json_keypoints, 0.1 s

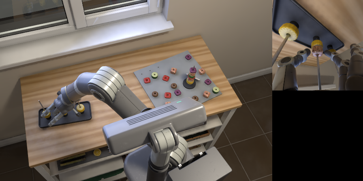R 625 310 929, 39 22 -90, -33 94 9, 46, tips 0 -36 176, 30 109 169, 0 33 178, -30 109 169. Base. Camera -228 314 2266, 48 -26 -84, -48 -88 0
{"arm": {"points": [578.3, 283.4, 1036.6, 635.4, 279.4, 926.2, 613.6, 341.1, 932.2], "thumb": [0.0, -35.8, 175.8], "index": [30.3, 109.4, 169.0], "middle": [0.0, 33.2, 177.7], "ring": [-30.3, 108.6, 169.1]}, "base": [0.0, 0.0, 0.000]}

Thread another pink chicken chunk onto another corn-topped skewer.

{"arm": {"points": [578.2, 282.9, 1042.9, 636.0, 277.4, 932.3, 612.9, 342.5, 938.8], "thumb": [0.0, -36.9, 175.7], "index": [30.3, 121.8, 159.4], "middle": [0.0, 35.0, 177.7], "ring": [-30.3, 122.7, 159.0]}, "base": [0.0, 0.1, 0.000]}
